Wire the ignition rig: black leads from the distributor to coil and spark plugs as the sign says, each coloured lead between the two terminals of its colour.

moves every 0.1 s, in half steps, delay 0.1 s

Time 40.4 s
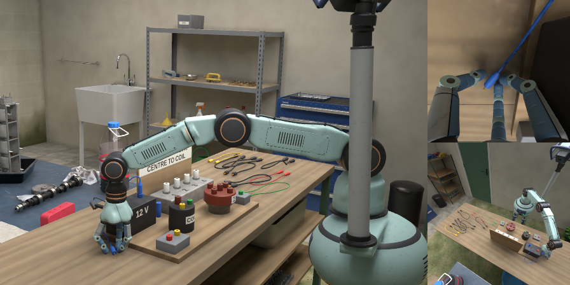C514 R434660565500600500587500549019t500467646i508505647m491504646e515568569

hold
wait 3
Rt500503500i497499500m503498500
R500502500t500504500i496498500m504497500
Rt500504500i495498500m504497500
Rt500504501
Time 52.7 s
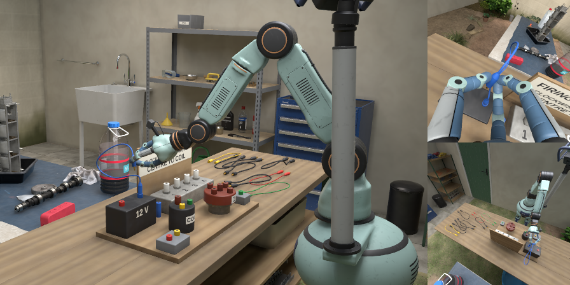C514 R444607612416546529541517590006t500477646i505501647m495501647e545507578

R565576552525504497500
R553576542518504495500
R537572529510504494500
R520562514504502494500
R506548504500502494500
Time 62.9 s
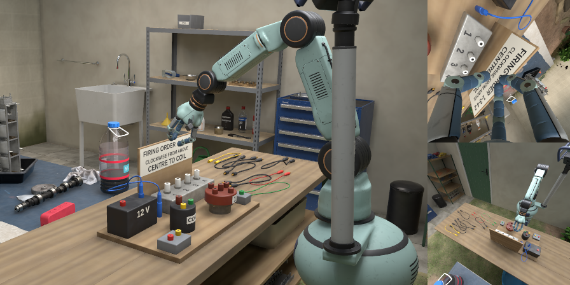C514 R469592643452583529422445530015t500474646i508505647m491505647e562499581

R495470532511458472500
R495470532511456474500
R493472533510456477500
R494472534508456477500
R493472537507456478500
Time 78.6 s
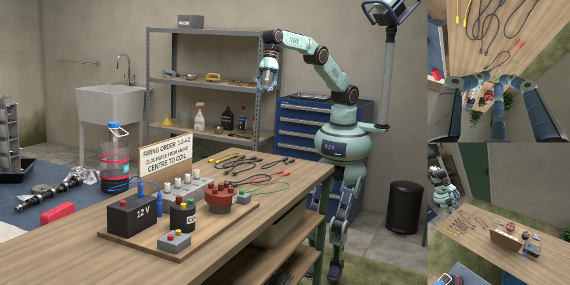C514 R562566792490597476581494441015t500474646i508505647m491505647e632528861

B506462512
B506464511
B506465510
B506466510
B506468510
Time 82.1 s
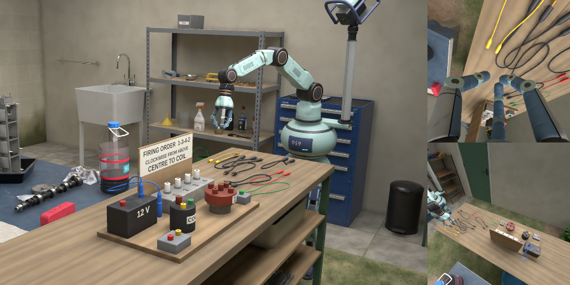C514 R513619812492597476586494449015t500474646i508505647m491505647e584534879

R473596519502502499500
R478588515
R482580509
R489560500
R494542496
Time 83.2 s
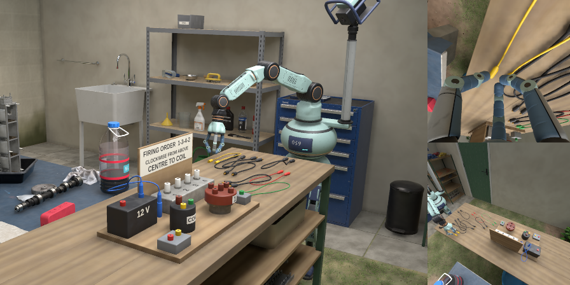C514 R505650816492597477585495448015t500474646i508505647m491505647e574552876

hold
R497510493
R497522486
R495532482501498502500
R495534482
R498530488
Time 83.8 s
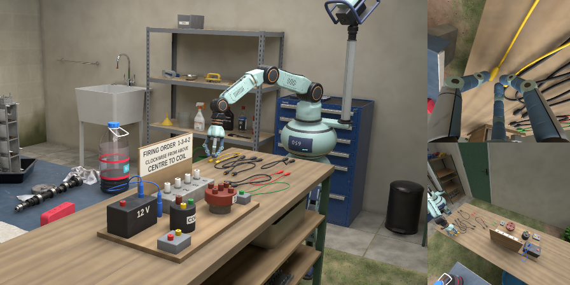C514 R505655813492597477586495449015t500474646i508505647m491505647e573557875

R500522496
R500512500
hold
hold
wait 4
R502504499t500503501i496497500m504497500
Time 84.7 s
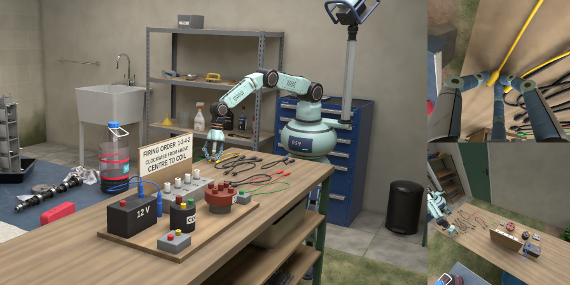C514 R504659812491597477586495449015t500474646i508505647m491505647e573561873

R502508499
Rt500504501i496497500m505497500
Rt500501500i499499499m502499499
R500506500t500508497i489494493m512494492
Rt500516493i480489485m521489484
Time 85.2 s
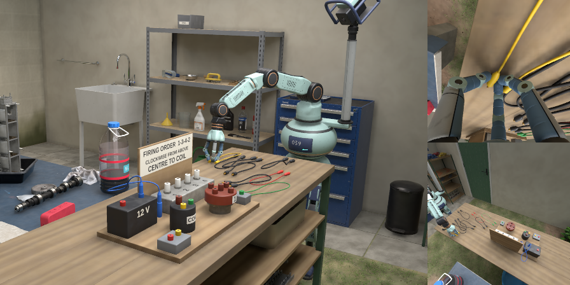C514 R505659812491597477586496449010t500476647i506503647m493503648e573561873

Rt500521489i474486478m527486478
Rt500520490i475486479
Ri475486479
hold
hold
R500474500498500501500
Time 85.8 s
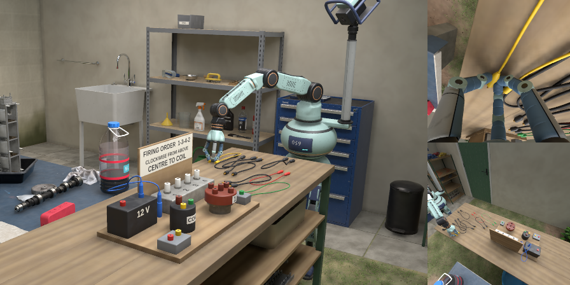C514 R504660812491597477586496449005t500479646i505502646m495502646e573562873

R501442502496502501500
R501412502492512501500t500514494i481490486m520490486
R501394502487520499500t500513494i481490487
R503390501485524495500m519490486
R506390504485526495500
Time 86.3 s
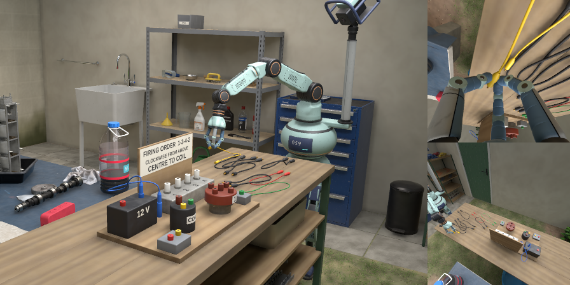C514 R505639813488595470580491440006t500479646i505502646m495502646e576547877

R507388506483526496500
R509386507481528495500
R514390508480528493500
R514392509480528493500
R516392509479530491500
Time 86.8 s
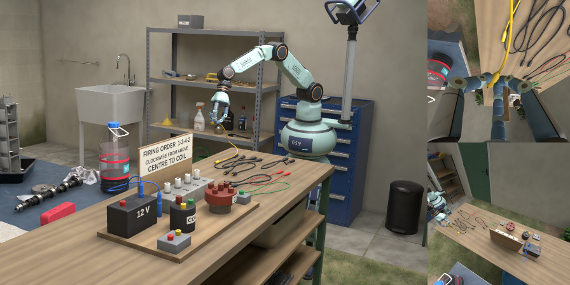C514 R507608814483589458561476424006t500479646i505502646m495502646e585527885

R519388510477530490500
R520390512477530490500
R518392512477530490500
R520390512474530489500
R521390511472530487500
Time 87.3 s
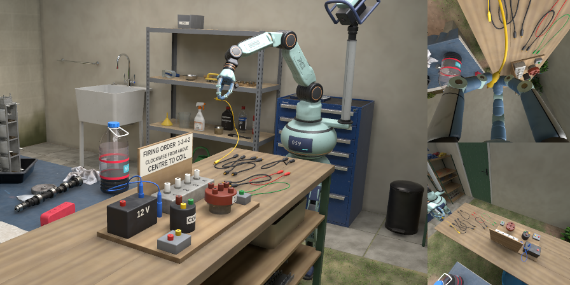C514 R512577817476580445534454418006t500479646i505502646m495502646e597511895

R521394511472530487500
R521394511469528486500
R529396508469526486500
R540400504470524484500
R554402496469520480500
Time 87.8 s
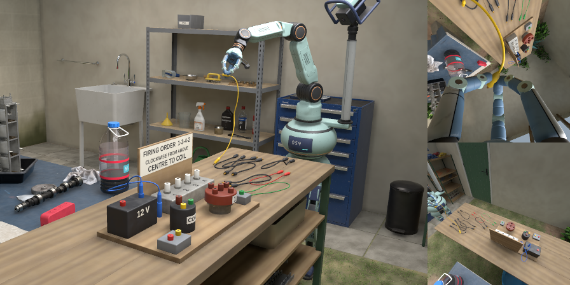C514 R520547819468565431505429430006t500479646i505502646m495502646e612500905

R567416491470516477500
R580432484471512475500
R592446477472510472500
R599466472476506466500t500515493i480489485m521490485
R602480469479502463500
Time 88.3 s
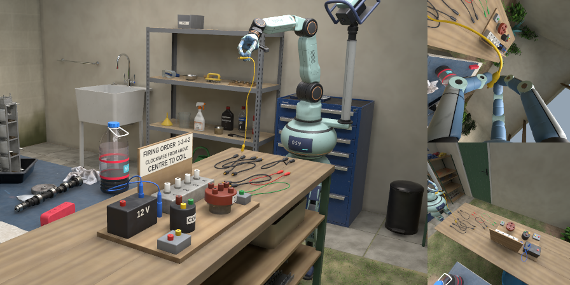C514 R541528815472552419478414453006t500479646i505502646m495502646e628493914

R605488466480502460500t500517493i477488483m523488483
R605494466482500460500t500519491i475487480m525487480
R607498465484498459500i474486479m526486479
R603500467487496460500t500519490
R603498467489496459500
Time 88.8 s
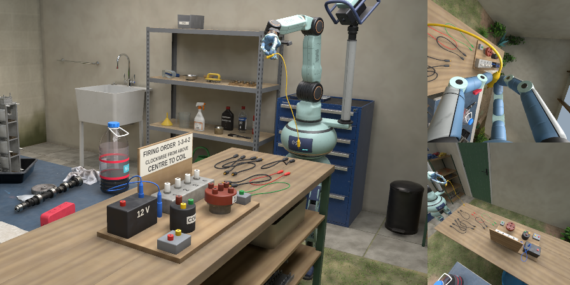C514 R571525805489544411446422468005t500479646i505502646m495502646e638491920

R605498466490494457500
R607498465490494459500
R604498464493492460500
R606498463495490459500
R602498465498490462500
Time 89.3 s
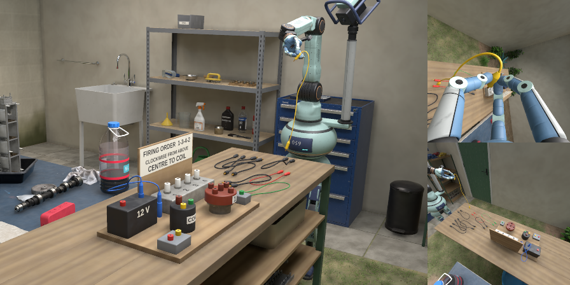C514 R600524795509537407421446471005t500479646i505502646m495502646e642491924

R607498465500490461500
R607498465501488463500
R604498464501486465500
R605498461501486465500
R604498464505486468500
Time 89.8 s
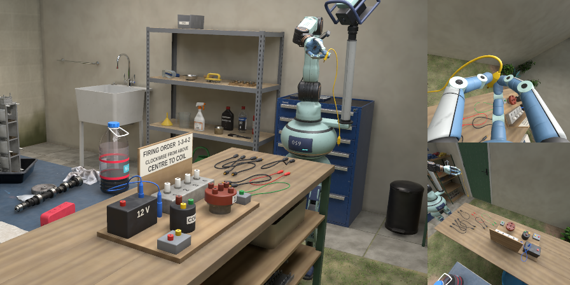C514 R630523785530530410411476462005t500479645i505502646m495502646e640491923

R602498465506486470500
R593498468503486475500
R581498471503488480500
R562498478502490484500
R544500485502492489500
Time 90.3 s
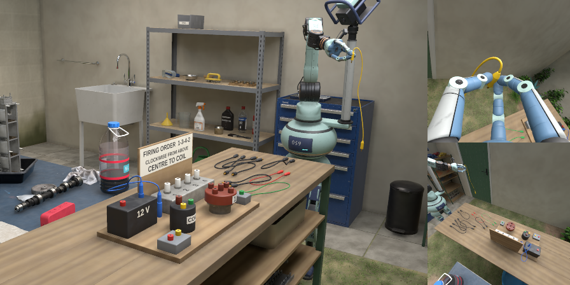C514 R655523776547525415412499452005t500479645i505502646m495502646e639492915

R524498491t500517492i477487482m523488482
Rt500513495i481490487m519490487
hold
R498502501t500513494
hold
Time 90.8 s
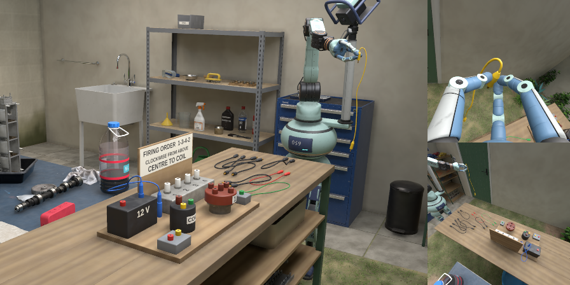C514 R660522775550523416414502449006t500479646i505502646m495502646e639492912

B500501499
B499503497
B497506494
B496510491
B494513489
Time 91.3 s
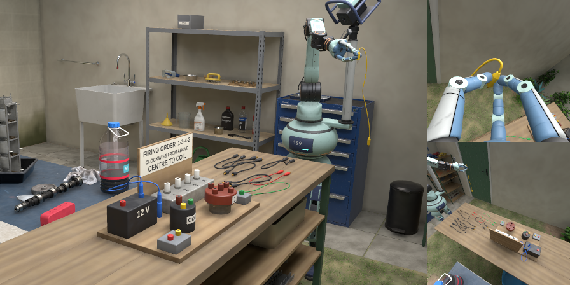C514 R659523774549523416413502450006t500479646i505502646m494502646e640492911

B493516486
B492519483
B491522480
R502500499 B490525478
B490527476
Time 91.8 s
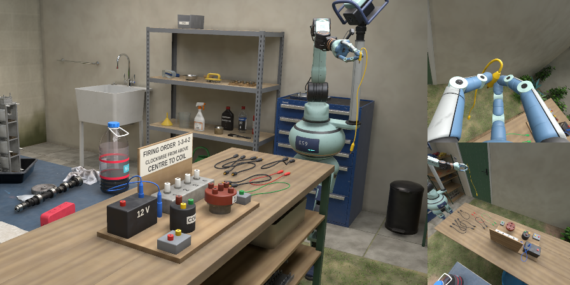C514 R661523772543523413410502456006t500479646i505502646m494502646e649492910

B489529474
B488531471
B487533470
B486534469
B485536467
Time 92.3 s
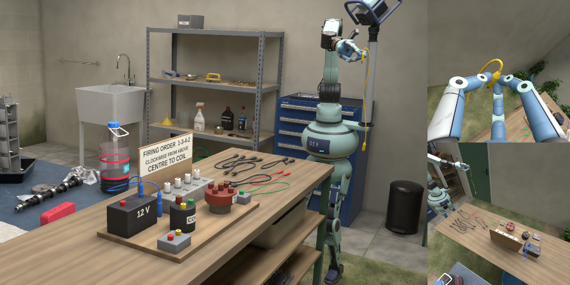C514 R662523768534523409406502466006t500479646i505502646m494502646e665492907

B486537467
B486538466
B485539465
B484540464
B485539465
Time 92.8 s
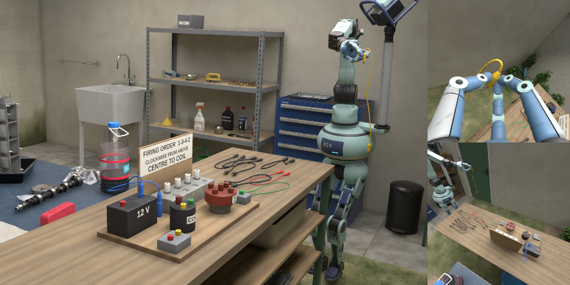C514 R663523763521523405402502479006t500479646i505502646m494502646e684492900

B485539465
B485539465
B485538466
B485538466
B485537467
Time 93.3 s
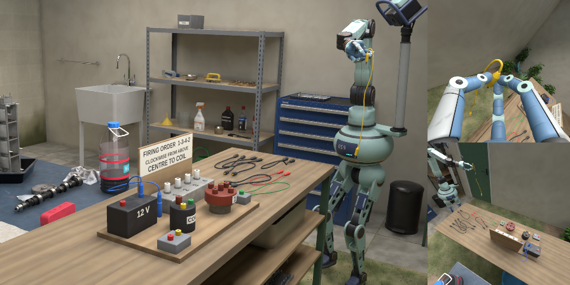C514 R664523758509523403400502492006t500479646i505502646m494502646e703492891

B487534469
B487533470
B488531472
B489528474
B489526476
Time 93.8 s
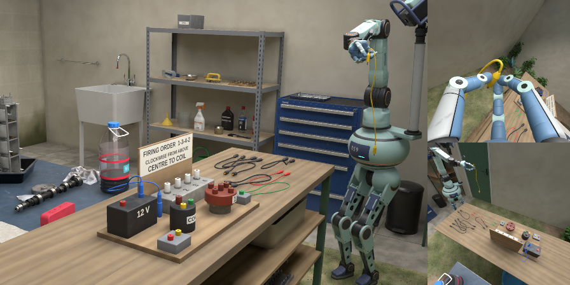C514 R664523753497524403400502503006t500479646i505502646m494502646e718492881

B490524478
B491521481
B492519483
B494516486
B495513488
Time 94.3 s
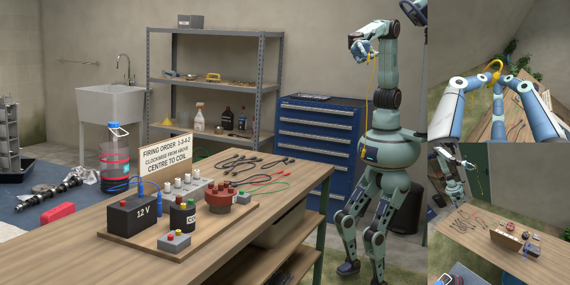C514 R663523750490524403401502511006t500479646i505502646m494502646e728492873

B496510491
B497506494
hold
B500502498
B500504496
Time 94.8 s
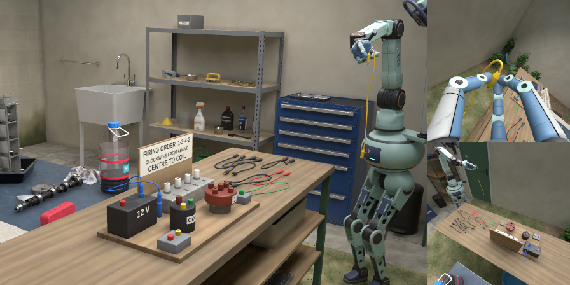C514 R663523749487524404401502513006t500479646i505502646m494502646e731492870

B499508492
B498513488
B497517484
B497520481
B497524477
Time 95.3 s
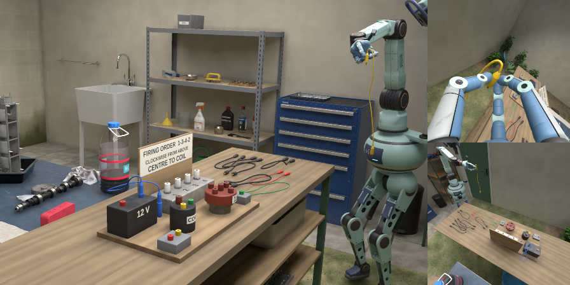C514 R661523747483523404402502518006t500479646i505502646m494502646e733492865

B497527474
B497530471
B497532469
B496534467
B496536466
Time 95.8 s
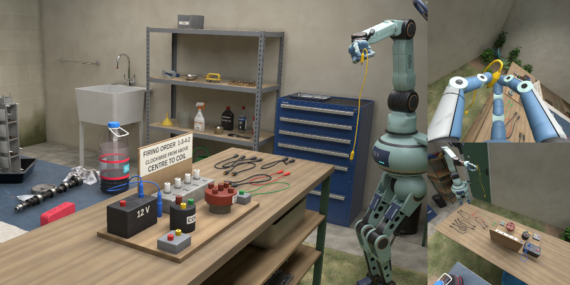C514 R654523743473523407404502528006t500479646i505502646m494502646e739492853

B496537465
B496537464
B496537463
B496538463
B496537464
